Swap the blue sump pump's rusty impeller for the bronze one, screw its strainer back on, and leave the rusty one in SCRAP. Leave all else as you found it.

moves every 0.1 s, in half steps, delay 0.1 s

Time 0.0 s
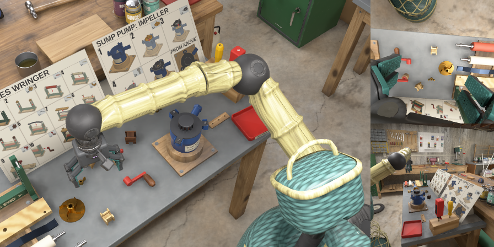C553 R446773412500600500410500456112e551733468

hold
R500496500
R500482500e500482500
R501466498e500464500
R501454498e500454500
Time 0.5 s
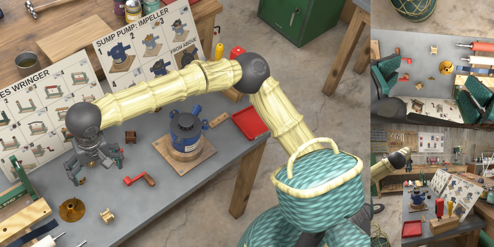C553 R446770412500600500410500456112e551731467

R500448500e499454497
R500448500e501454498
R500456500e500458500
R500460500e500458500
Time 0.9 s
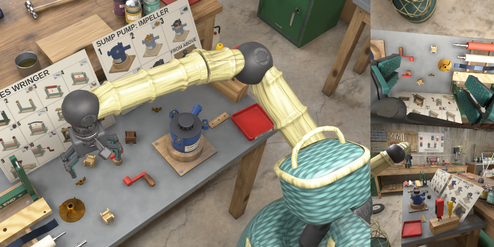C553 R446759412500600500410500456112e551721467

R500458500e500458500
R500462500e499460502
R500476500e498468504
hold
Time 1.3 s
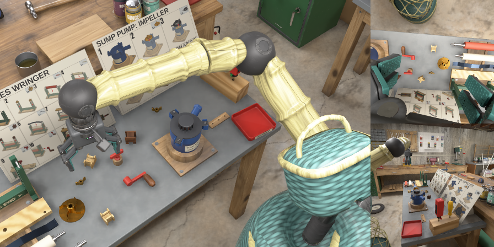C553 R446751412500600500410500456112e551712467

R500500500
hold
hold
hold
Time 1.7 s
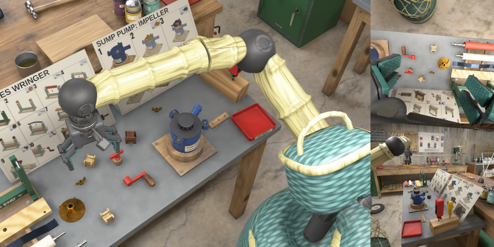C553 R446750412500600500410500456112e550710468

B497500502
B487500511
B473499523
B465499530
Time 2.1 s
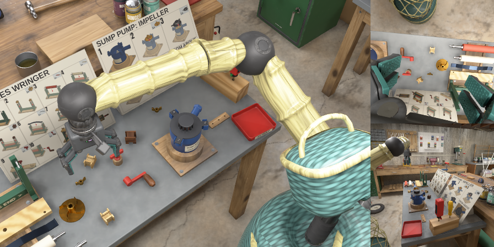C553 R446751407500600499411500454112e550710465

R500498489 B468499526
B481500516
R500502511
hold
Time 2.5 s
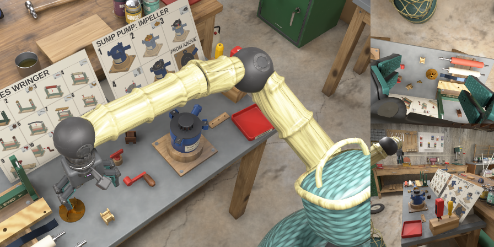C553 R447750386500600500414500449112e546710451

hold
hold
R498500499
hold
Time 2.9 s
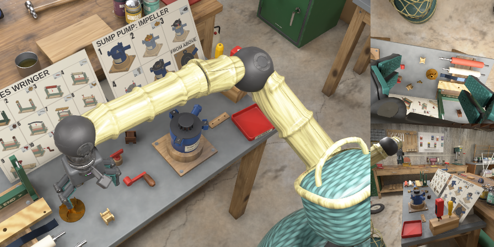C553 R448750386500600500414500449112e547710451

hold
hold
R518504525
R539508553500498500497
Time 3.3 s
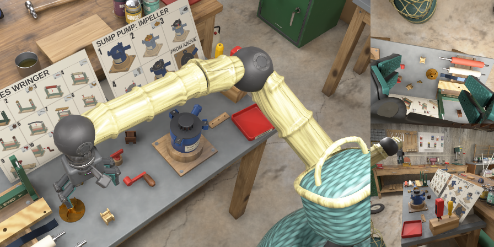C553 R448750387500600500414500448112e547710451

R553508576500496500500
R560510584500496500496
R562512586500496500500
R563510587500496500500
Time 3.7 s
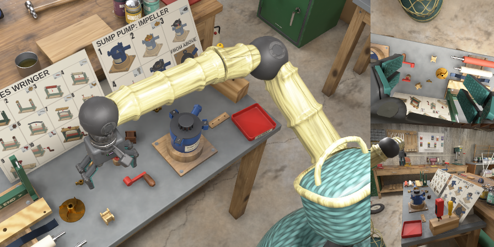C553 R459753404499600500416500446108e559712464

R564510590499496497500
R563512587501496498496
R562512586501496498500
R563512587501496498500
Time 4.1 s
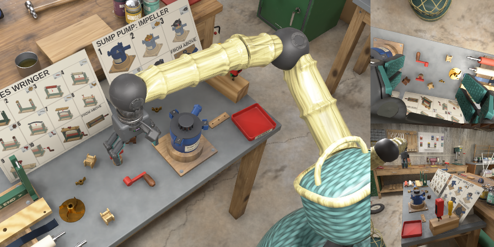C553 R473756423499600500417499444104e576717477

R563512589501496498500
R563512589501496498497
R563512587501496498500
R562510586
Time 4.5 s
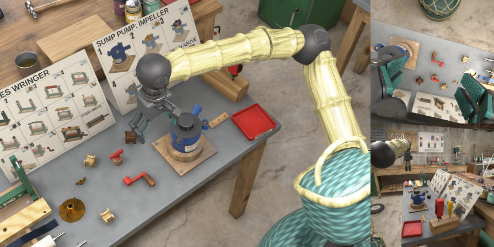C553 R488759442500600500419500441101e594722487

R562510586500496500500
R562510586500496500496e587498515
R563512587501496498500e587494510
R564510585501496498500
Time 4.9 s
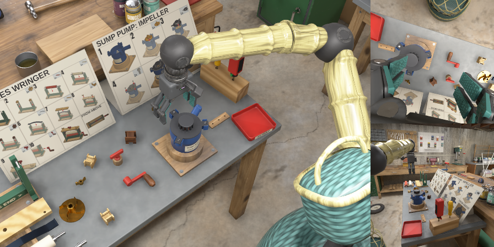C553 R502761462500600500421499439097e613725493

R562514586500496500500
R563514589500496500497
R563510587503496499500
R562510586503496499500
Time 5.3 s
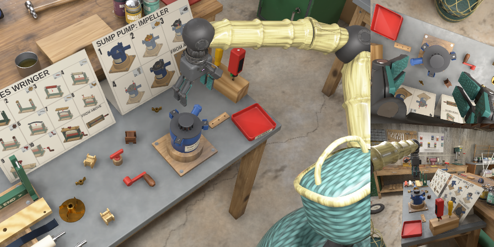C553 R516764481499600499423499436094e631729495

R562512586
R561512588501496498497e559530503
R562512586
R562512586500496500500
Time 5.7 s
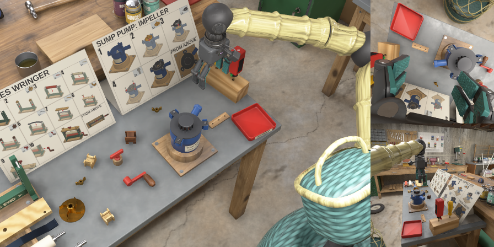C553 R530767500500600500425500434091e645735496

R562510586502496501500
R563510587503496499496
R563512589503496499500
R560512586e540524497
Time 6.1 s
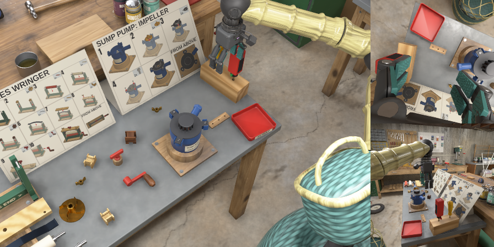C553 R544770519500600500427500431087e657739496

R559512581501496498500
R556512578
R540508560502498501500
R525504539502498501497
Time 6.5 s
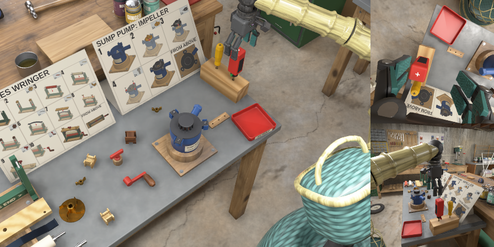C553 R557772537500600499429499430087e664744495

R513500516
hold
R498498499
hold
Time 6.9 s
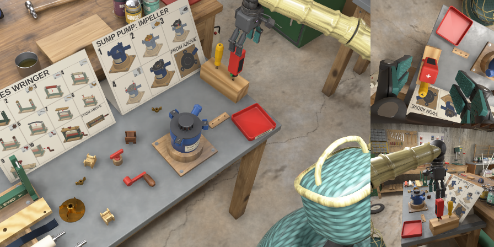C553 R559773540500600500429500429084e666744494

hold
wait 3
R497498497
hold
hold
